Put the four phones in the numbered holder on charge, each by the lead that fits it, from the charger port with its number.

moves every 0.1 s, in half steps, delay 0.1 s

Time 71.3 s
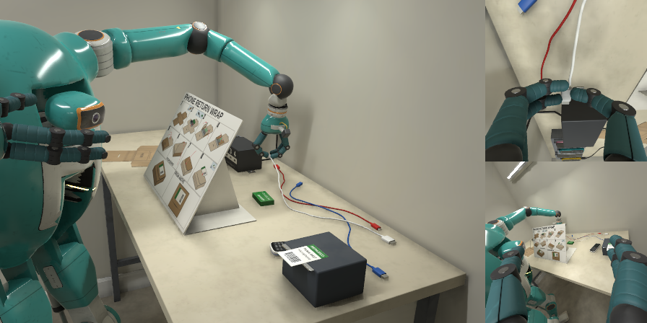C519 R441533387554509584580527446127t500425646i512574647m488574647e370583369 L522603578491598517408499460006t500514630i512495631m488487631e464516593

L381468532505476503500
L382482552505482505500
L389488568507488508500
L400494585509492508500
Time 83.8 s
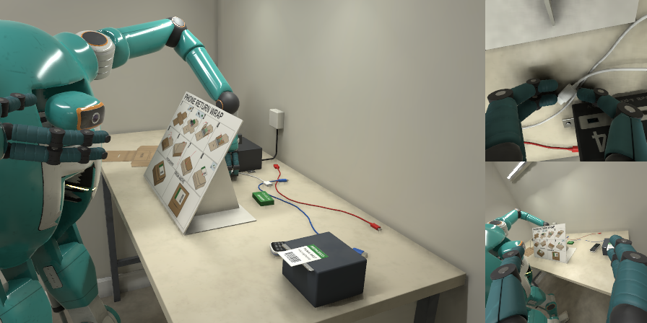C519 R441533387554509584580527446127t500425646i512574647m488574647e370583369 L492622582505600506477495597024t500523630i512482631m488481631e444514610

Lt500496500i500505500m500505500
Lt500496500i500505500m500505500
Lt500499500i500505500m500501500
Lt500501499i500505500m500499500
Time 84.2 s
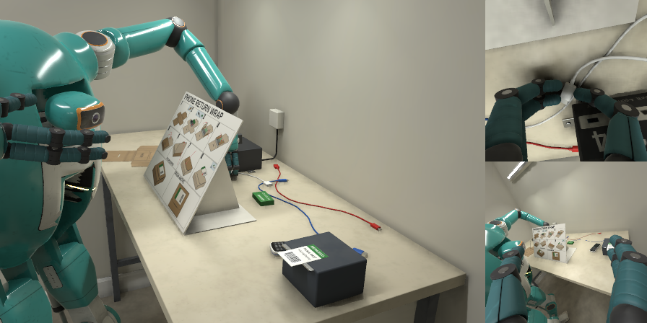C519 R441533387554509584580527446127t500425646i512574647m488574647e370583369 L492621582505600506477495597015t500519630i512488631m488486631e444514610

Li500505500
Li500505500
Li500506500
Lt500498500i500501499m500501499
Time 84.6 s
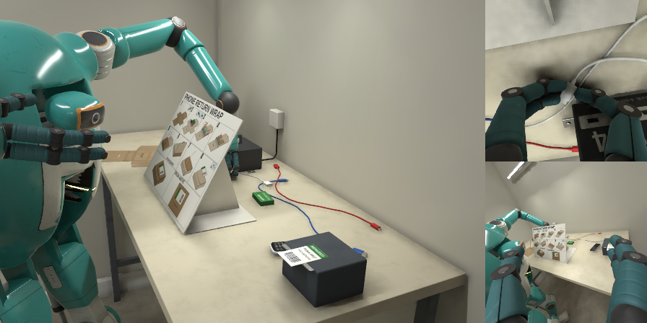C519 R441533387554509584580527446127t500425646i512574647m488574647e370583369 L492621582505600506477495597014t500520629i512493631m488485631e444514610

Lt500495499i500501498m500503499
Lt500494498i500502497
Lm500503499
Lt500496499i500505498
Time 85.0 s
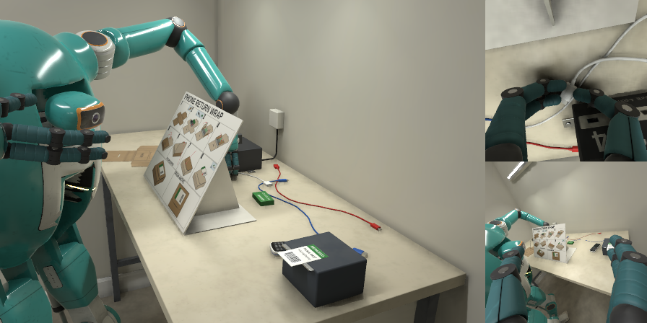C519 R441533387554509584580527446127t500425646i512574647m488574647e370583369 L492621582505600506477495597011t500518629i512492631m488486631e444514610

hold
hold
L504496489500502500500
L509490475500504500500
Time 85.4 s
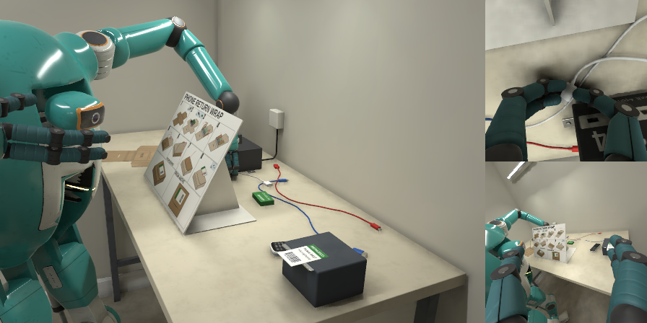C519 R441533387554509584580527446127t500425646i512574647m488574647e370583369 L492621582504600506477495597011t500517629i512492632m488486631e444514610

L514492464500514500500
L517496459500524500500
L518500457500526500500
L517502461500522500500
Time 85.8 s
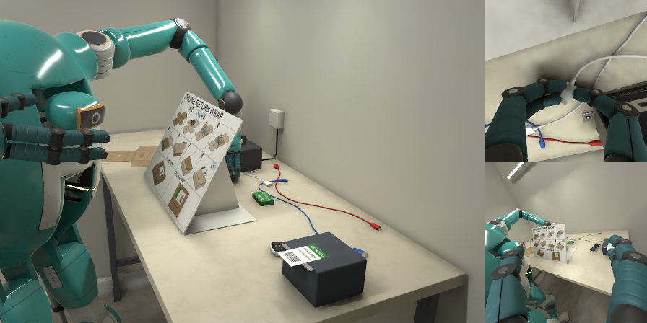C519 R441533387554509584580527446127t500425646i512574647m488574647e370583369 L496620573505600505490495599011t500517629i512492632m488486631e448515608

L513506470500514500500
L509508479t500498499i500504497e517504487
L504506489t500499500i500501499m500501500e512500490
Lt500501500i500499500m500499500
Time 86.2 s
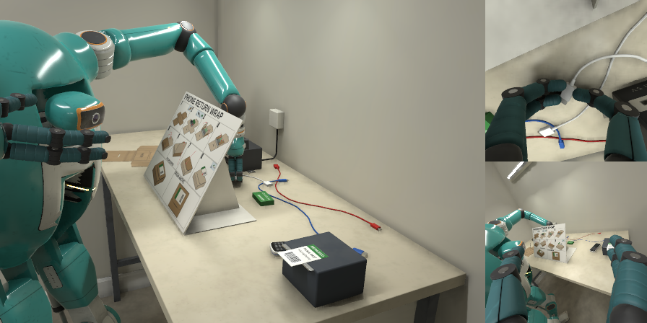C519 R441533387554509584580527446127t500425646i512574647m488574647e370583369 L498621567506600505499495600011t500517629i512492632m488486631e452517604

Lt500502500i500497500m500497500
Lt500504500i500496500m500496500
Lt500505500i500495500m500495500
Lt500506500i500487500m500494500
